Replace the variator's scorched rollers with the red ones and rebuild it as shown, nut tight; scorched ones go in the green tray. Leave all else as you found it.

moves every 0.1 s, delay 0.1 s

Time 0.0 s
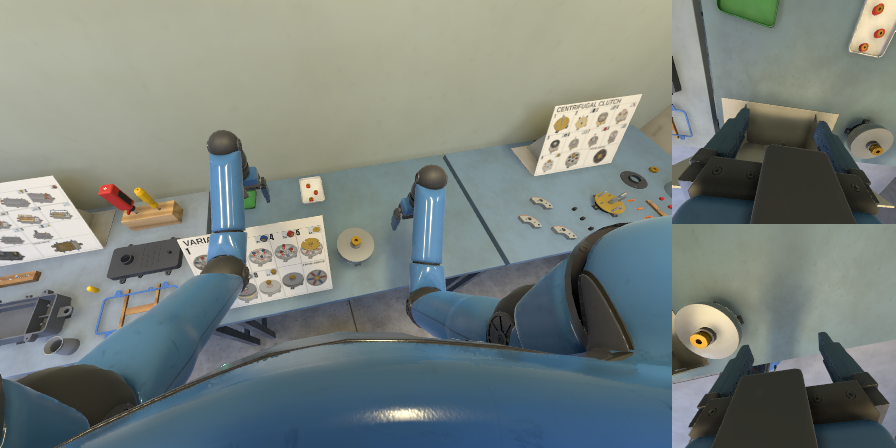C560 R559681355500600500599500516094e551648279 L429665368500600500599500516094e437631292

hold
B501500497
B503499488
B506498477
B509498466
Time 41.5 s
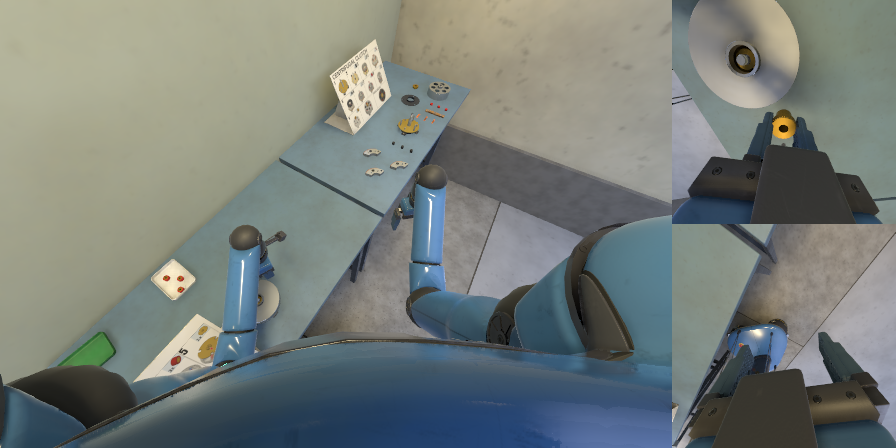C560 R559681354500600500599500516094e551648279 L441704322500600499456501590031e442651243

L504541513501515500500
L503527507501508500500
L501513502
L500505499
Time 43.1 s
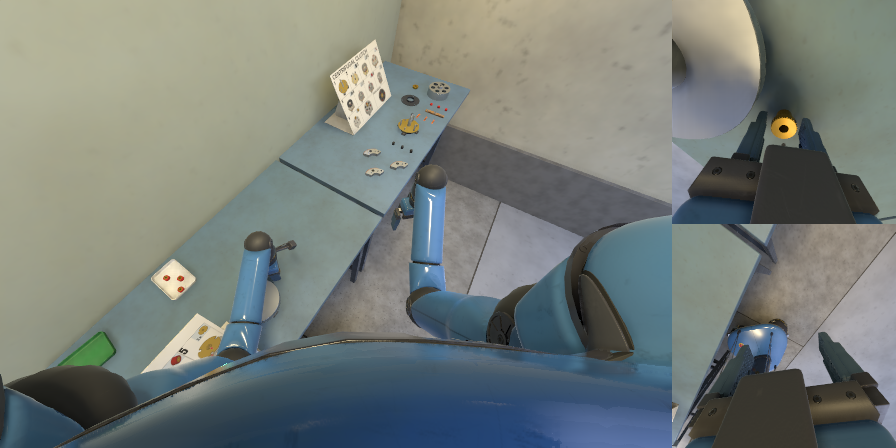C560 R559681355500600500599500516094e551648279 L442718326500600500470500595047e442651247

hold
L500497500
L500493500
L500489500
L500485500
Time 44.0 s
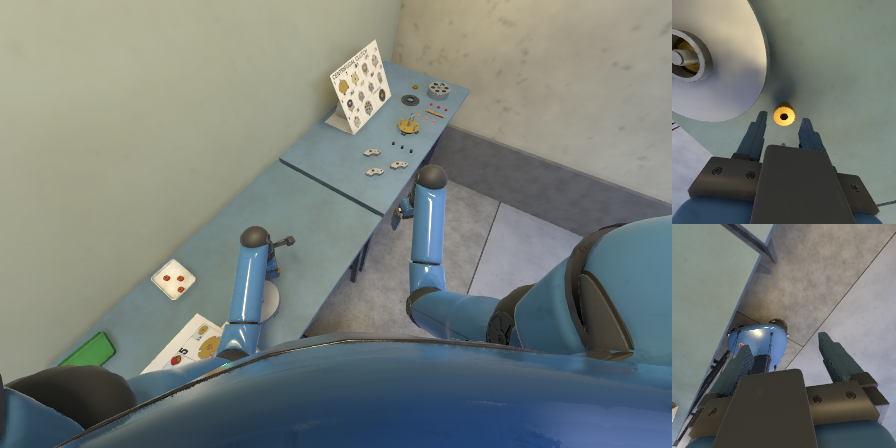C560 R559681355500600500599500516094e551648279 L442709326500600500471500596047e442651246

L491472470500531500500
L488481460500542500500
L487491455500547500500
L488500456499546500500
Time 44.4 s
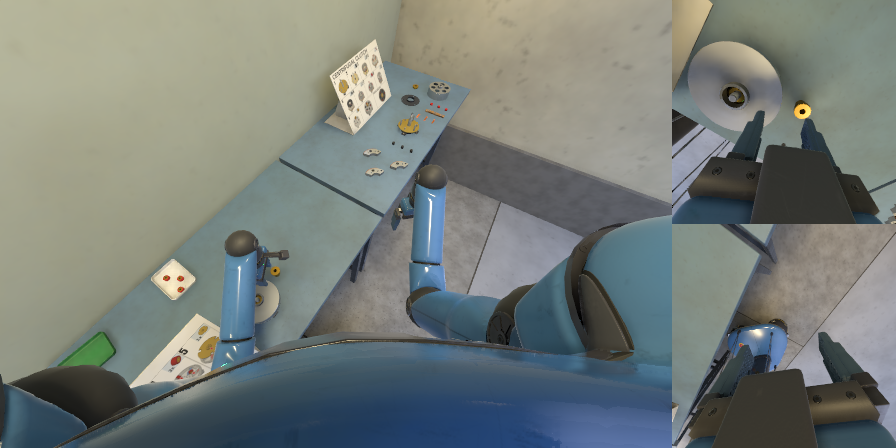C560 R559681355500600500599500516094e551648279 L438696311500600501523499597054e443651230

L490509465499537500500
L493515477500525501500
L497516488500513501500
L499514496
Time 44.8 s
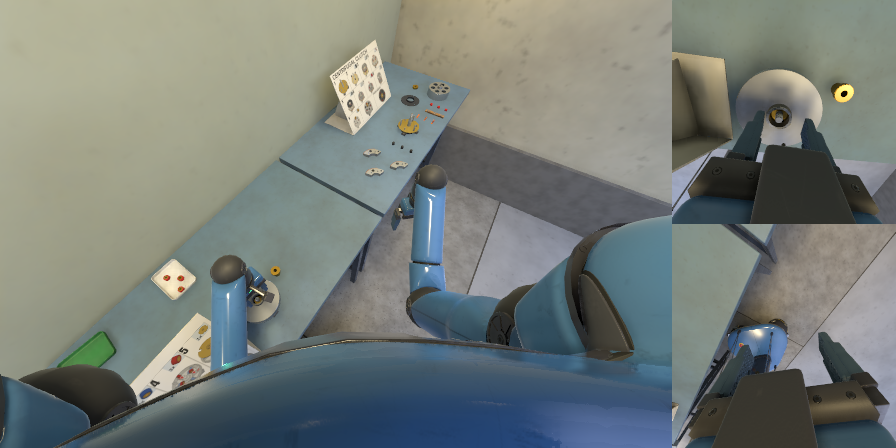C560 R559681355500600500599500516094e551648279 L434700299500600501565499576054e444650220

L500510500
L500506500500500500473
hold
hold
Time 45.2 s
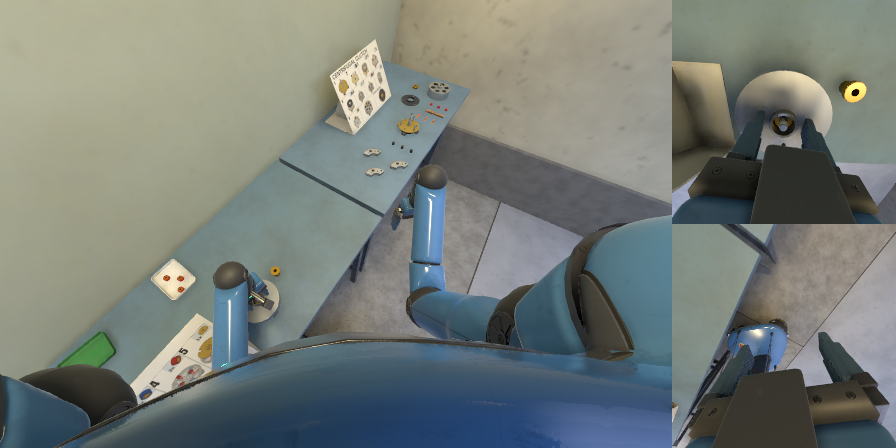C560 R559681354500600500599500516094e551648279 L434704298500600500567500574054e445650218

hold
hold
hold
hold
hold
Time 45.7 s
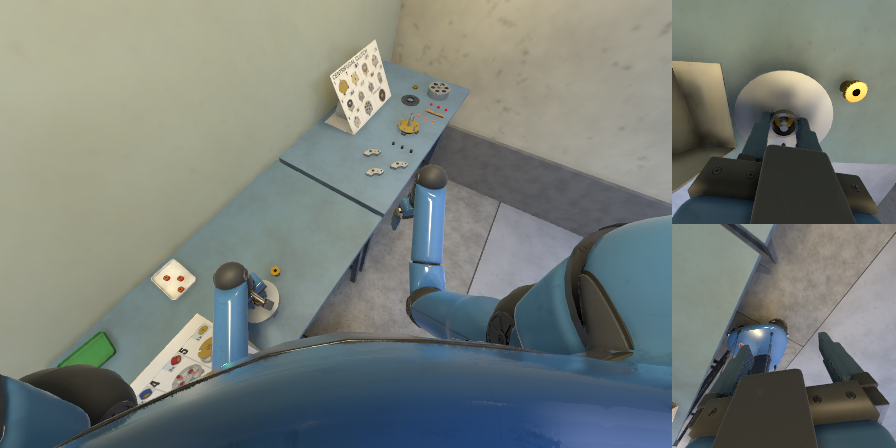C560 R559681355500600500599500516094e551648279 L434704298500600500567500574039e445650218

L500497500
L500493500
L500487500
L500483500
L500479500
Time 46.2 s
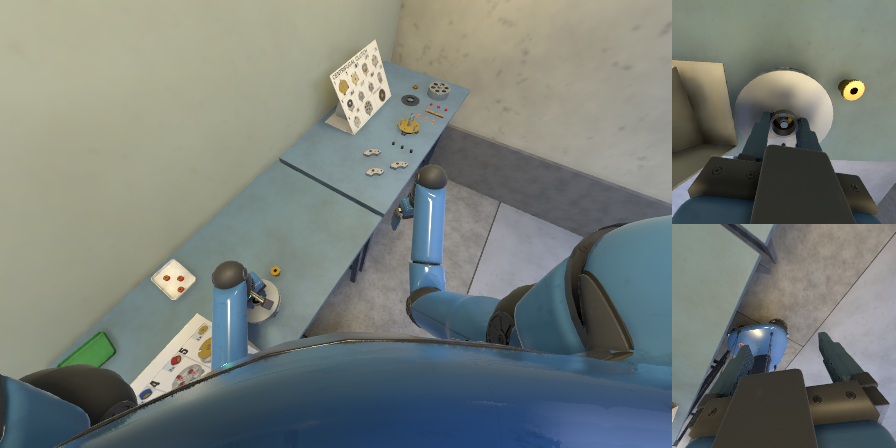C560 R559681355500600500599500516094e551648279 L434701298500600500567500574039e445650219

L501477501
L508480506500502500500
L516486514500505500500
L527490524500508500500
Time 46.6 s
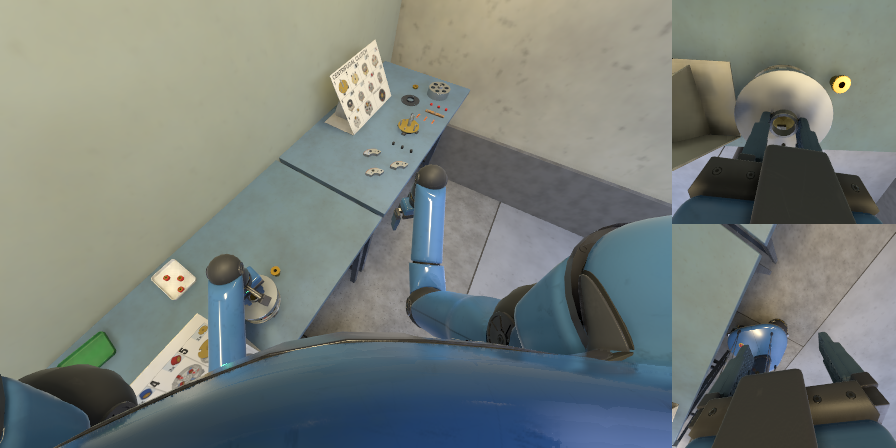C560 R559681355500600500599500516094e551648279 L435693299500600501568500573039e444650221

L537494532499510500500
L543503537500511499500
L544514538500512499500
L540527533500511499500
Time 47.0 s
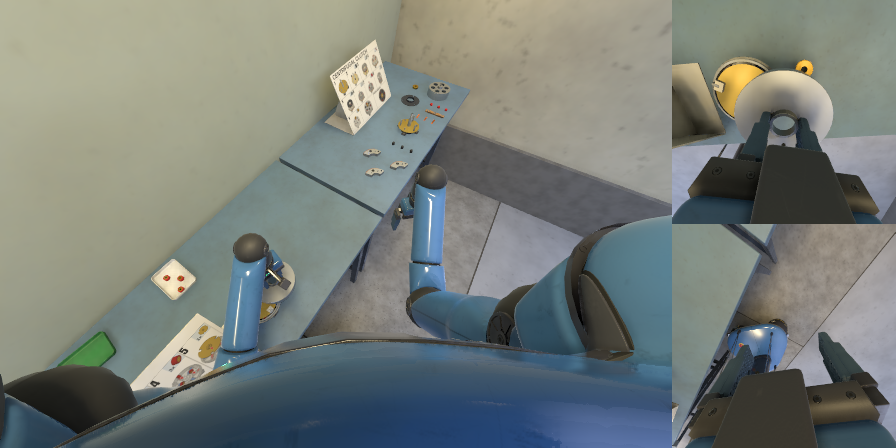C560 R559681355500600500599500516094e552648279 L450691312500600500578500563039e442652235

L533537527501509499500
L523546519501506499500
L514548512501504500500
L507534505
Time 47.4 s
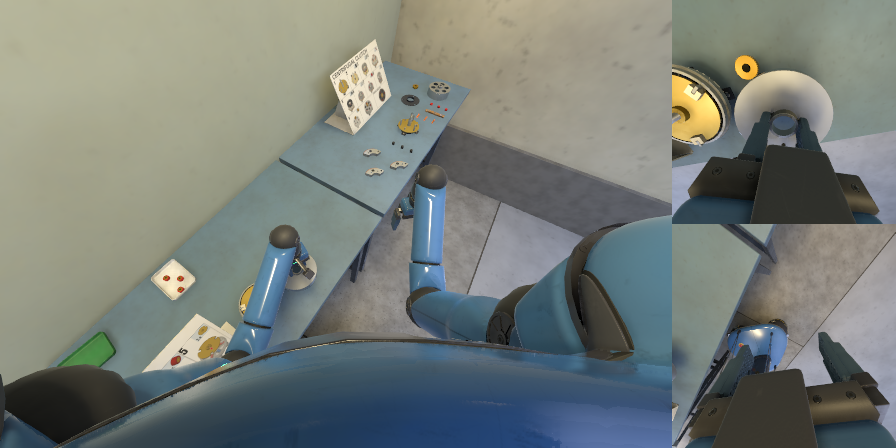C560 R559681354500600500599500516094e551648279 L465707324500600499586500551039e445651246

L501517501
L499507500
L500503499500500499515
L500501499
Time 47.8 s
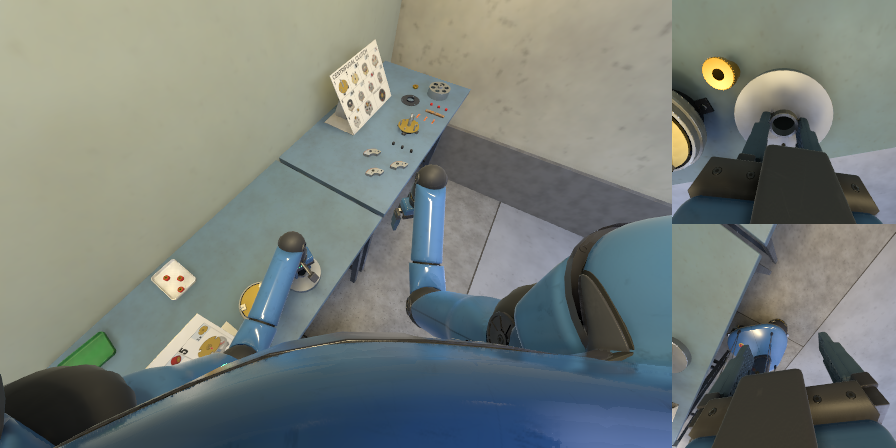C560 R559681354500600500599500516094e551648279 L467717325500600500587500550039e446651248

hold
hold
hold
L500500500
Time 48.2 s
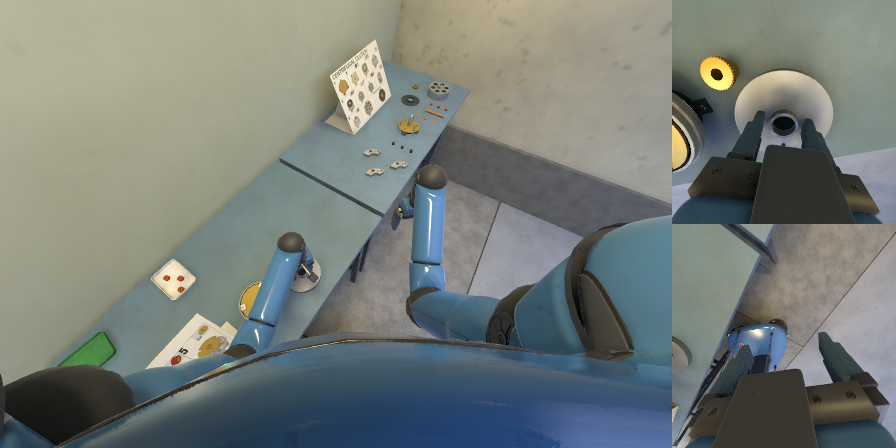C560 R559681355500600500599500516094e551648279 L467717325501600500587499550054e446651248

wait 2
L500497500
L500495500
L500491500
L498487499500501501475
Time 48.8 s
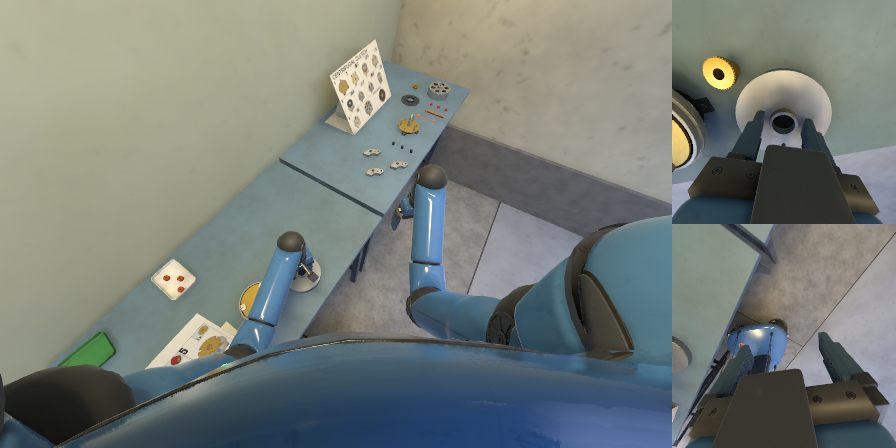C560 R559681355500600500599500516094e551648279 L467715325501600500587499550054e446651248

L490481495500505501500
L480475490500511500500
L466471484500517500500
L456471479500523500500
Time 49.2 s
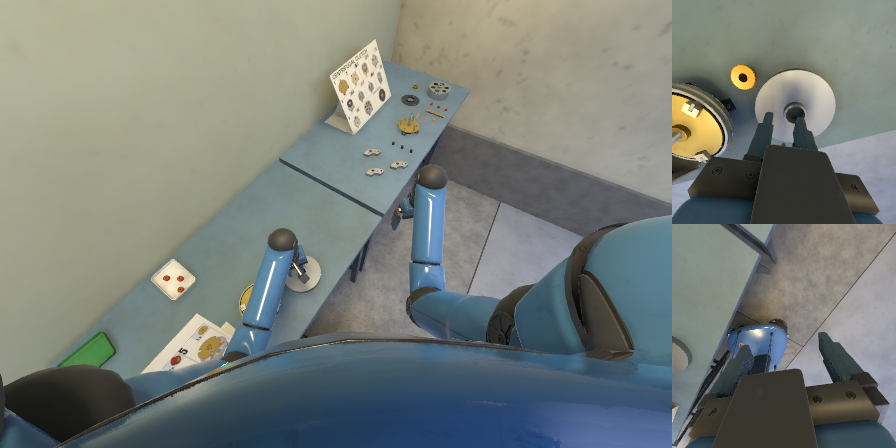C560 R559681354500600500599500516094e551648279 L460706322500600501592500539029e444651245

L451478476499526500500
L451487477499525501500
L461497482500520501500
L474503487500514501500
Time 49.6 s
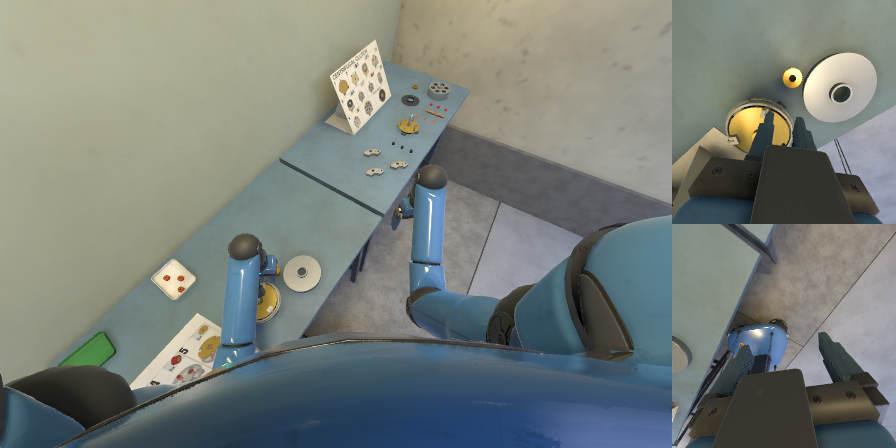C560 R559681355500600500599500516094e552648279 L440698313501600500600499504029e442652235

L486504493499508501500
hold
hold
hold
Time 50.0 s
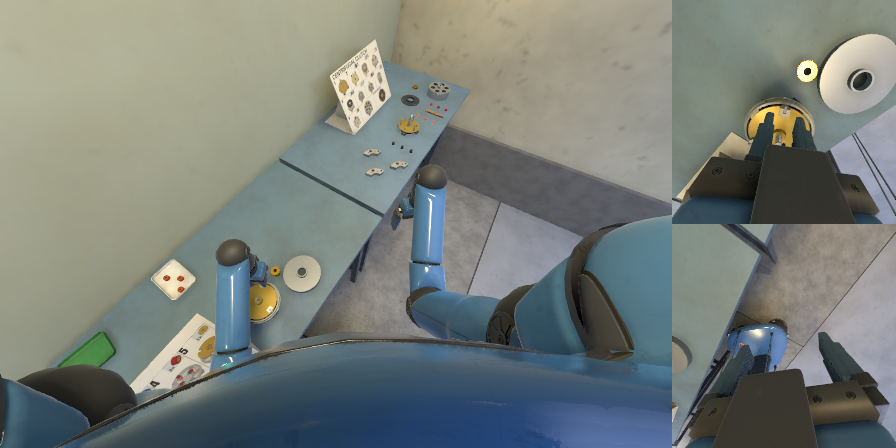C560 R559681355500600500599500516094e551648279 L435699310500600500600500494029e443652232

hold
L500509500501501500500
L500518500
L501518499500501500500
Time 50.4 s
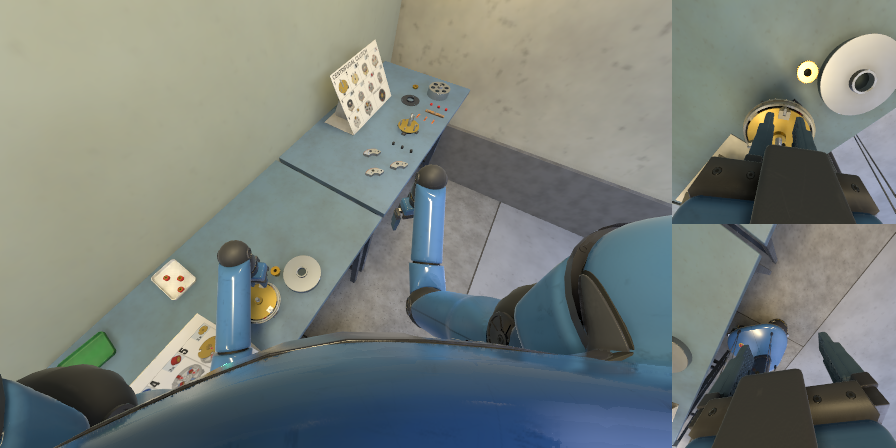C560 R559681355500600500599500516094e551648279 L435702310500600500600500493029e443652231

L501514499
L500509500
L500505500
hold
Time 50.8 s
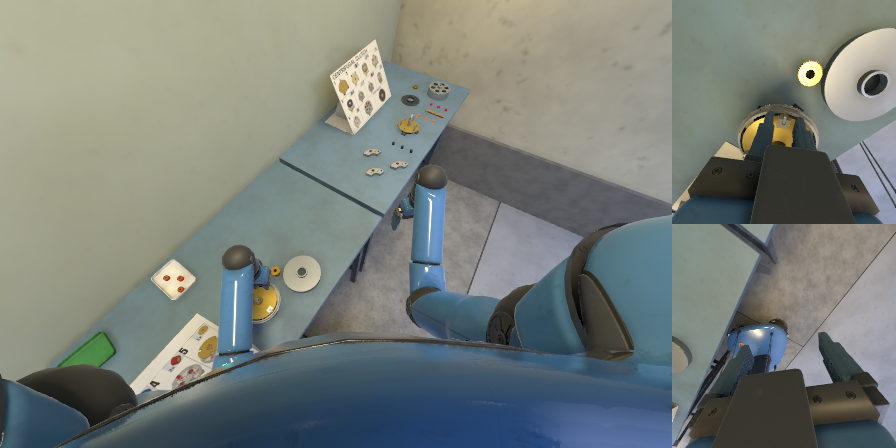C560 R559681355500600500599500516094e551648279 L435707310500600500600500492029e443652231

hold
L500500499500500500479
hold
hold
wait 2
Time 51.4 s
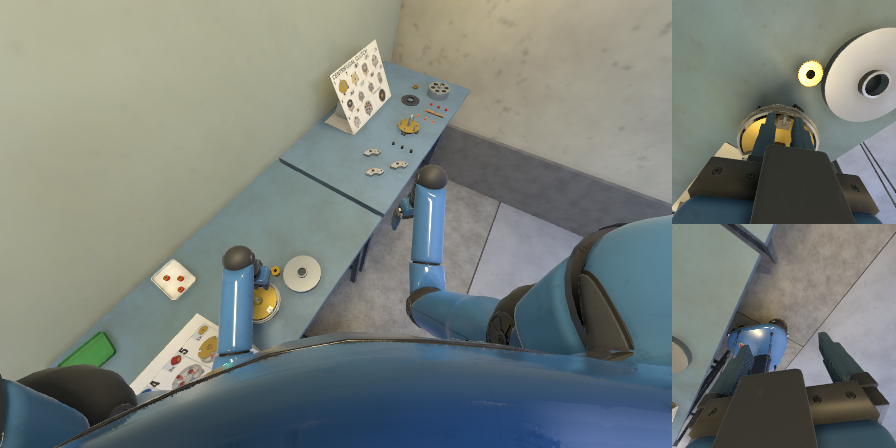C560 R559681355500600500599500516094e551648279 L435708310500600500600500492017e443652231

hold
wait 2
L500496500
L500493500
L500488500
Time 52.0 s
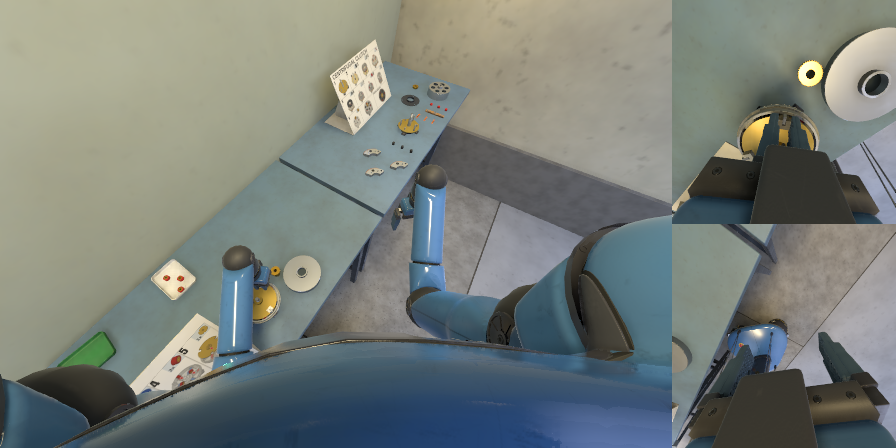C560 R559681355500600500599500516094e551648279 L435707310500600500600500492017e443652231

L499485501
L496486505
L493488510
L489491516
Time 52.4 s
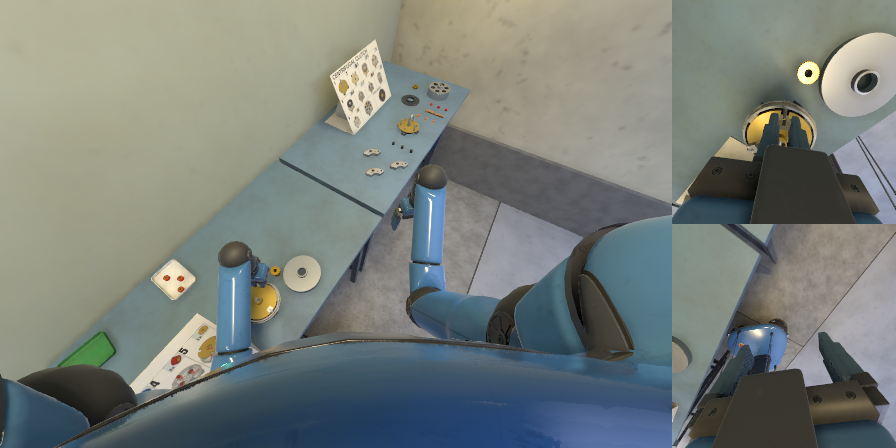C560 R559681355500600500599500516094e551648279 L434701311500600500600500492017e443652232

L485498521
L485515522
L487533519
L490543514
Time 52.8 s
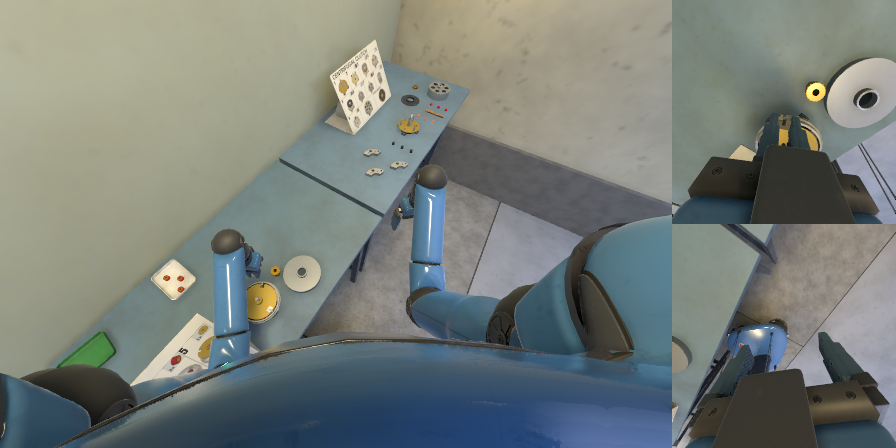C560 R559681355500600500599500516094e551648279 L429702319500600500600500492017e441652241

L493543509
L497529504
L499514501
L500506500
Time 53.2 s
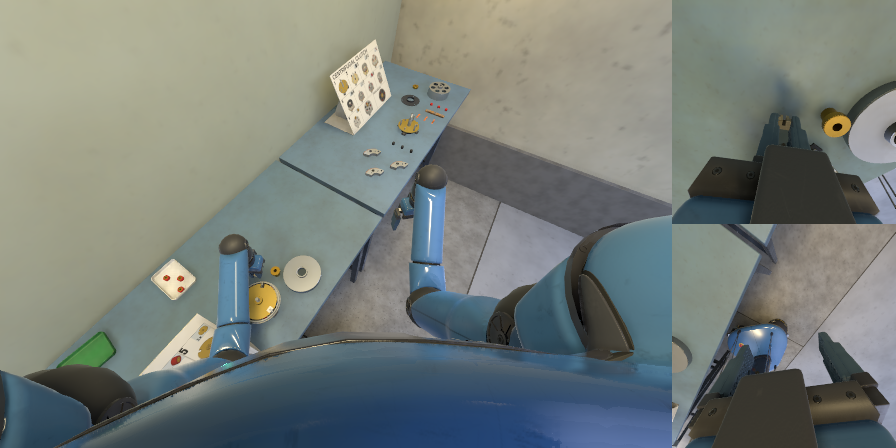C560 R559681354500600500599500516094e552648279 L425719324500600500600500492017e440651246

L500503499500500500512
hold
hold
L500500500
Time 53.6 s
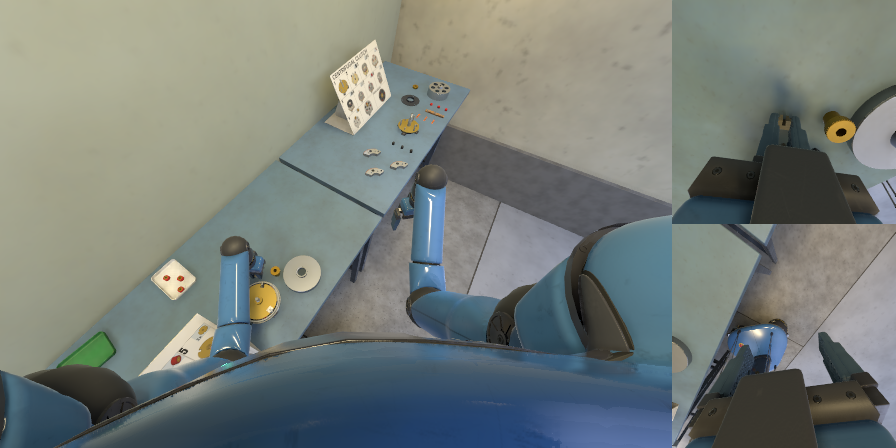C560 R559681355500600500599500516094e551648279 L425721324500600500600500492017e440651246

hold
hold
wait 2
L500498500
L500496500
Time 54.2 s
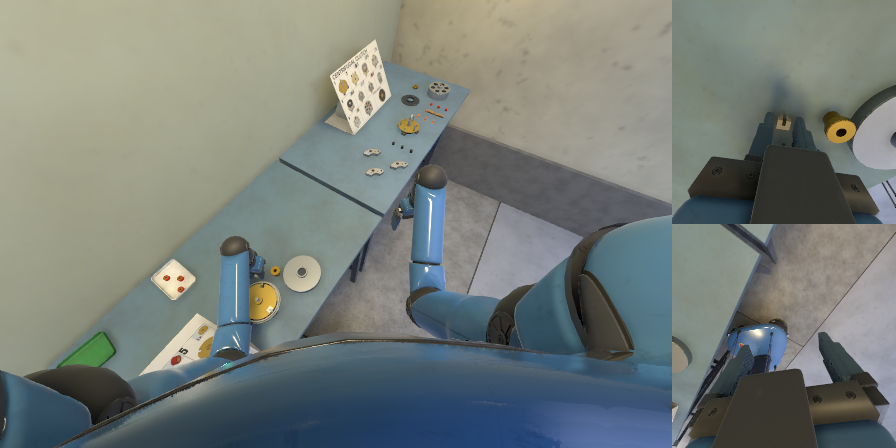C560 R559681355500600500599500516094e551648279 L425721324500600500600500492029e440651246

L500493500
L501488499500499500500
L504474494500495500500
L507461487500489500500
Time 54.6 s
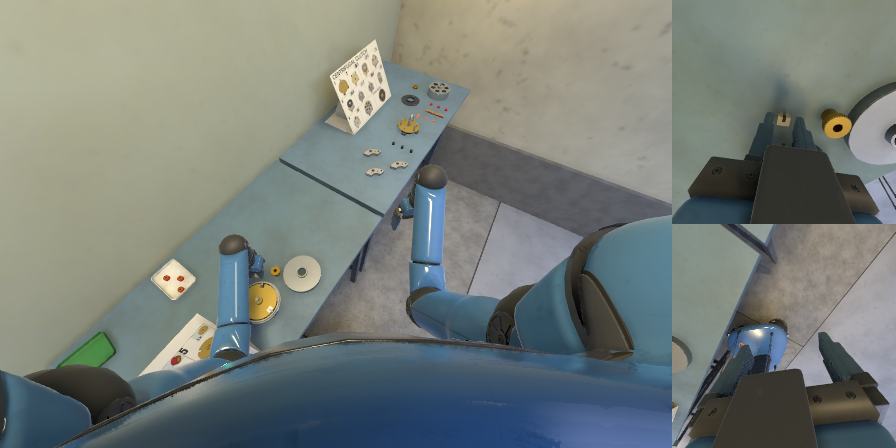C560 R559681355500600500599500516094e551648279 L425717324500600500600500493029e440651246

L512458478500481500500
L517463471500474500500
L522472462500466500500
L525482455500460499500
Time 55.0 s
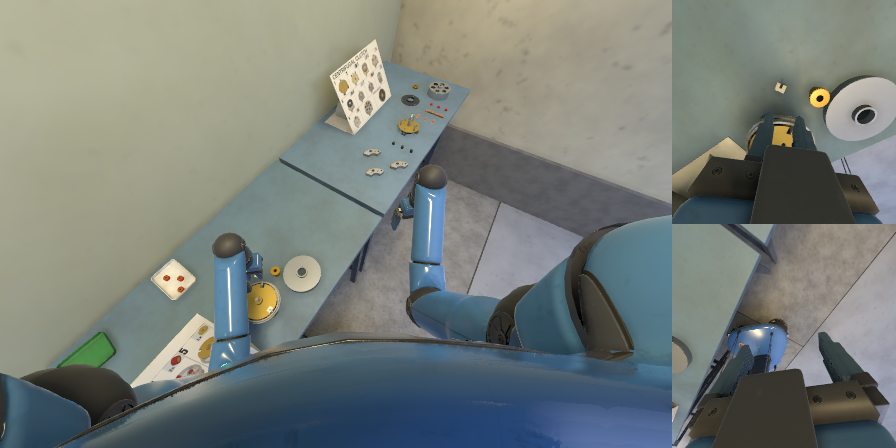C560 R559681355500600500599500516094e551648279 L432699313500600501596500526029e443652232

L526496454499460499500
L524508459499463499500
L518519468500471499500
L512525479500480500500
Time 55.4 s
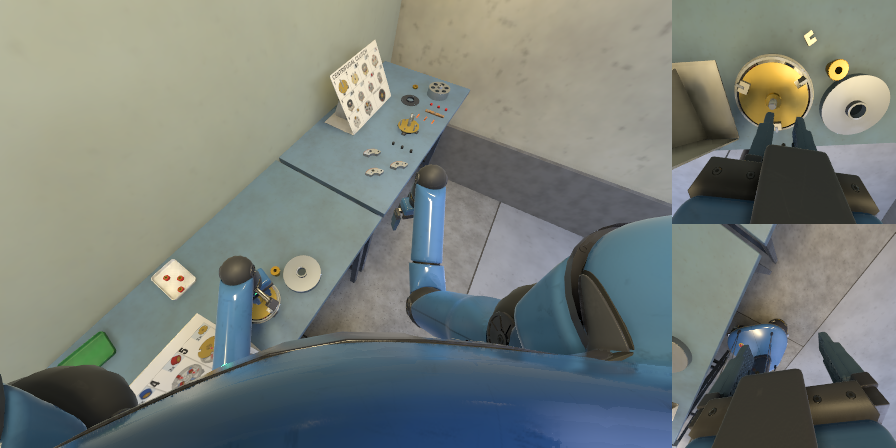C560 R559681355500600500599500516094e551648279 L442699295500600501567500574029e442649214

L506521490499490500500
L502513497
L500508500
L500504500500500499479
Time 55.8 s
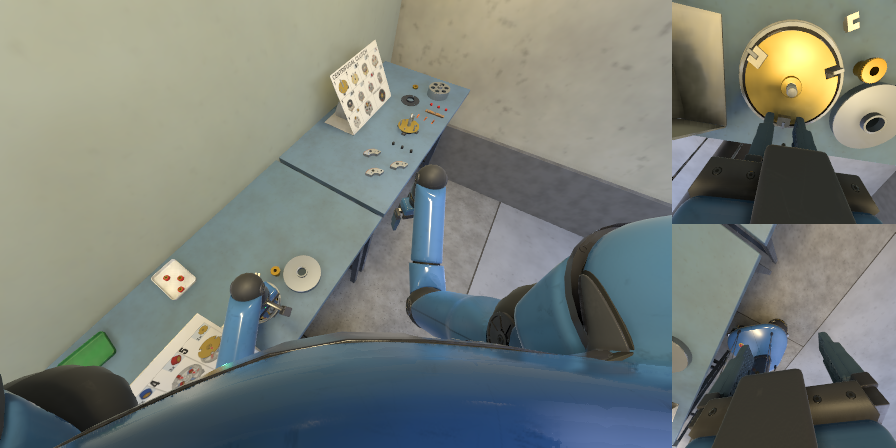C560 R559681355500600500599500516094e552648279 L444706291500600500556500583029e441648211

L500502499
hold
hold
hold
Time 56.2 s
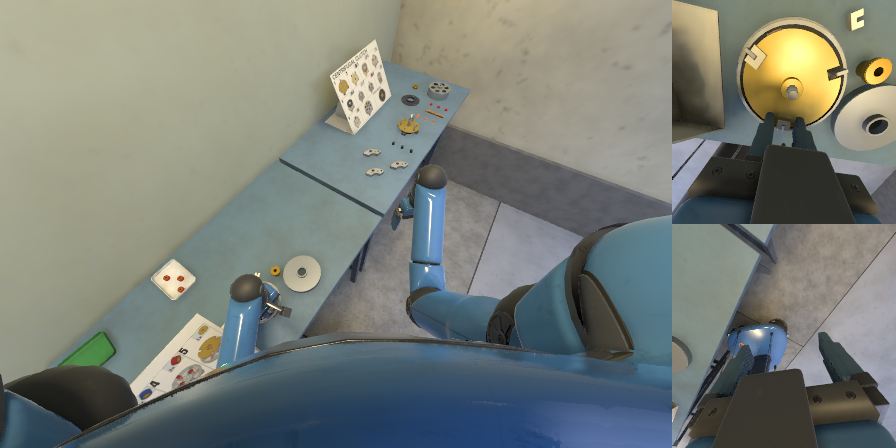C560 R559681355500600500599500516094e551648279 L444708291501600500556500583025e441648211

hold
hold
hold
L500496500
L500493500
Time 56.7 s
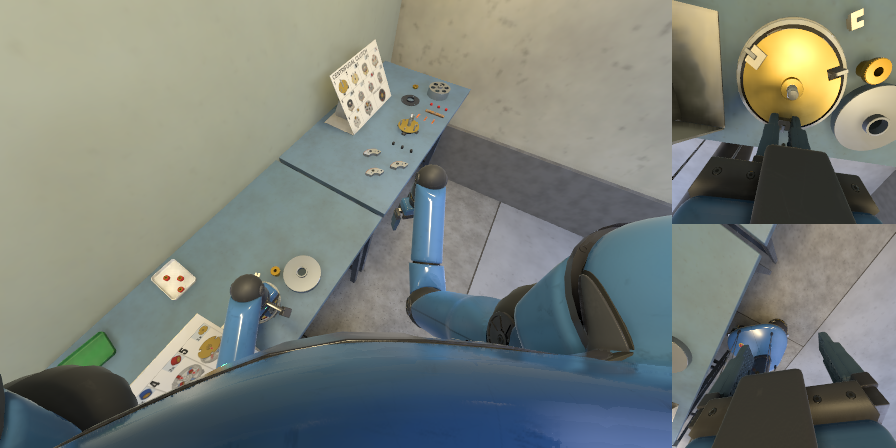C560 R559681355500600500599500516094e551648279 L444707291501600500556500583017e441648211

L500489500
L501485501
L506484503
L513486506
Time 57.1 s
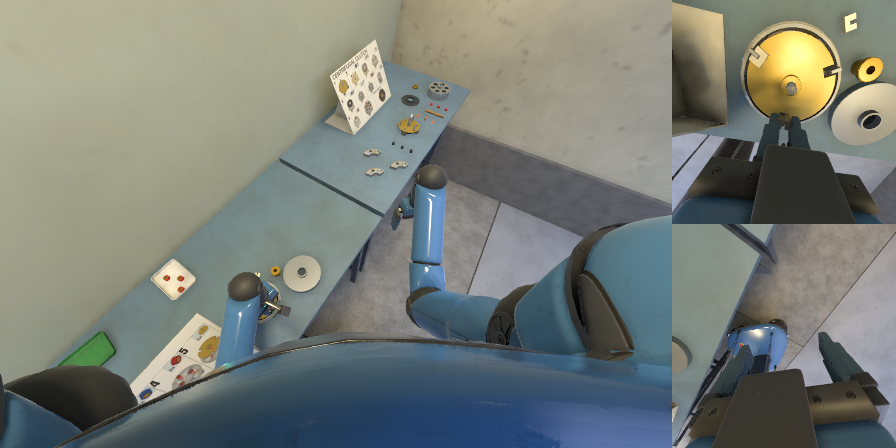C560 R559681355500600500599500516094e551648279 L445703291501600500556500583017e441648211

L521491510
L527497513
L527514513500500500500
L523532511
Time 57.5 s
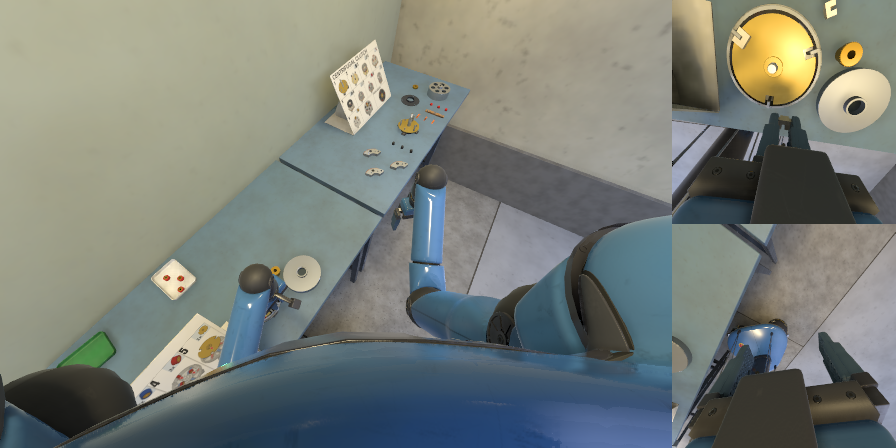C560 R559681355500600500599500516094e551648279 L453699295500600500556500583017e439650217

L518544509
L512546506
L506532503
L501516500
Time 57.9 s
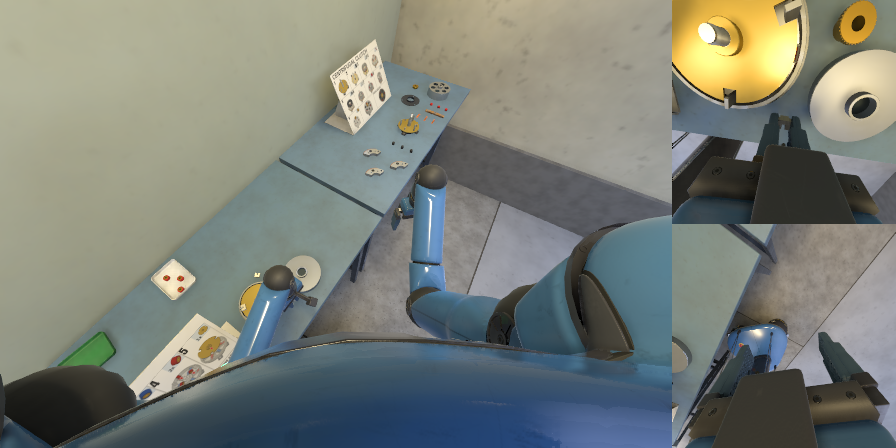C560 R559681355500600500599500516094e551648279 L461716299500600499556501583017e438651223

L500506499
L500503499500500500512
hold
hold
